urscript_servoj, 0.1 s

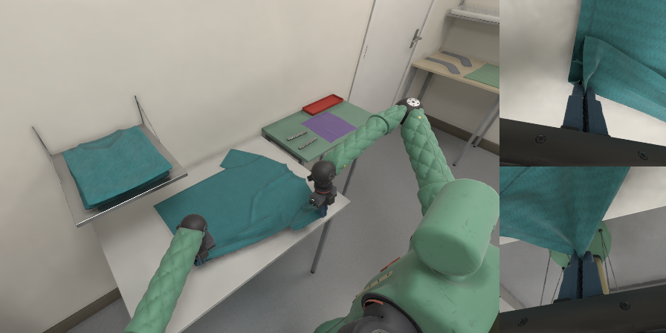R joints 111 48 -106 138 -68 79 -90, 455 -123 90, -22 1 -98, -7 -100 0, 3. L joints 104 68 -106 122 93 -85 49, 637 361 44, 0 0 -100, -7 -100 0, 3. Torso joints 462. Base. Camera 127 569 990, 56 -49 -67, -66 -75 0
servoj([1.9392, 0.8298, -1.8504, 2.4168, -1.1914, 1.3840, -1.5791]) # right
rq_move(247) # right
servoj([1.8196, 1.1934, -1.8480, 2.1258, 1.6184, -1.4822, 0.8480]) # left
rq_move(247) # left
set_torso([0.462])
set_base([0.000, 0.000, 0.0000])

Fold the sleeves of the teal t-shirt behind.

servoj([1.9304, 0.8330, -1.8486, 2.4305, -1.1856, 1.3774, -1.5709]) # right
rq_move(253) # right
servoj([1.8174, 1.1964, -1.8485, 2.1299, 1.6156, -1.4813, 0.8492]) # left
rq_move(255) # left
set_base([0.000, 0.000, -0.0001])
